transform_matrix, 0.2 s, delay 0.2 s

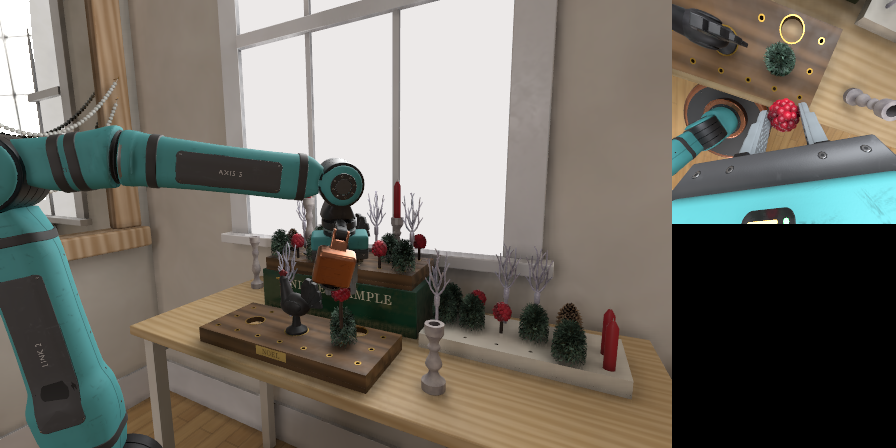R 423 -250 202, 13 10 -99, 62 -78 0, 41. Camera -162 -694 445, 78 60 -15, 61 -79 -2
matrix: 0.771 0.623 0.133 0.423 0.615 -0.782 0.104 -0.250 0.169 0.002 -0.986 0.202; gripper: 0.041

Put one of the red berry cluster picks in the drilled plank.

matrix: 0.778 0.612 0.139 0.422 0.603 -0.791 0.108 -0.217 0.176 0.000 -0.984 0.145; gripper: 0.036
